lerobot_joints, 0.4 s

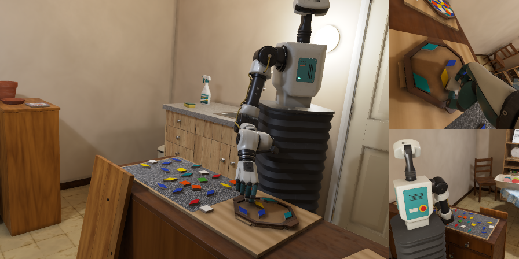R joints 8 14 87 9 -58 8, 492 -333 32, 0 0 -100, 99 -13 0, 18, tips 17 23 107, 17 68 108, 7 45 63, -10 42 56, -22 42 51. Torso joints 447. Base. Camera 1486 -641 496, -97 10 -21, 8 99 7
{"j1.pos": 7.7, "j2.pos": 13.7, "j3.pos": 87.4, "j4.pos": 8.8, "j5.pos": -58.3, "j6.pos": 8.0, "grip.pos": 19, "thumb_x.pos": 17.3, "thumb_y.pos": 23.4, "thumb_z.pos": 106.9, "index_x.pos": 17.4, "index_y.pos": 68.2, "index_z.pos": 107.9, "middle_x.pos": 6.6, "middle_y.pos": 44.8, "middle_z.pos": 63.1, "ring_x.pos": -10.1, "ring_y.pos": 42.4, "ring_z.pos": 56.0, "little_x.pos": -22.0, "little_y.pos": 42.0, "little_z.pos": 50.7, "t1.pos": 447.1, "forward.pos": 0.0, "left.pos": 0.0, "turn_left.pos": 0.0}

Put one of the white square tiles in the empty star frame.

{"j1.pos": 7.8, "j2.pos": 13.7, "j3.pos": 86.0, "j4.pos": 9.2, "j5.pos": -57.0, "j6.pos": 7.2, "grip.pos": 3, "thumb_x.pos": 17.4, "thumb_y.pos": 28.3, "thumb_z.pos": 104.7, "index_x.pos": 18.3, "index_y.pos": 61.5, "index_z.pos": 105.6, "middle_x.pos": 6.6, "middle_y.pos": 44.8, "middle_z.pos": 63.1, "ring_x.pos": -10.3, "ring_y.pos": 42.6, "ring_z.pos": 55.8, "little_x.pos": -21.5, "little_y.pos": 41.5, "little_z.pos": 51.0, "t1.pos": 447.1, "forward.pos": -0.2, "left.pos": 0.0, "turn_left.pos": 0.0}
